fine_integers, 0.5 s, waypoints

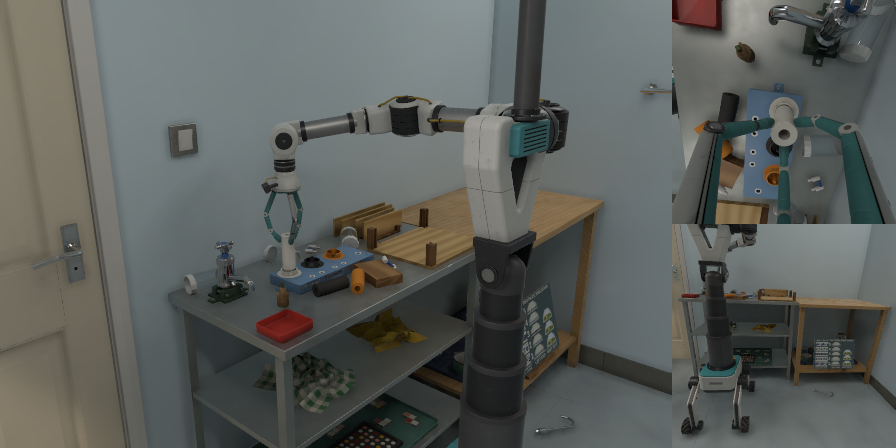R 615 129 953, 0 -1 -100, 93 -36 1, 33, tips 0 -22 198, 20 12 199, -20 12 199. Base. Camera -604 1181 1506, 66 -68 -30, -72 -69 -1
61517,12908,95322,25816,17757,-20,3280,0,-2238,19836,1966,1169,19889,-2001,1163,19874,0,0,0

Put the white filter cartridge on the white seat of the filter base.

61497,13024,93678,25806,17764,8,1800,0,-1033,19507,375,212,19336,-433,232,19326,1,1,0
